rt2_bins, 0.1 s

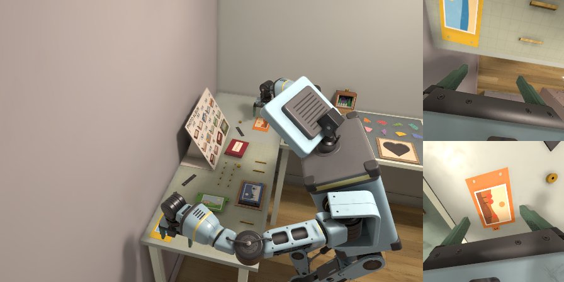R 312 -780 57, 0 0 -100, 98 -22 0, 110. L 660 224 92, 1 -1 -100, -98 20 -1, 108. Base. Camera 418 1006 1222, 10 -78 -61, -99 -13 0

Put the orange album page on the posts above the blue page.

0 129 129 124 128 128 128 0 128 128 128 128 128 128 6 128 128 128
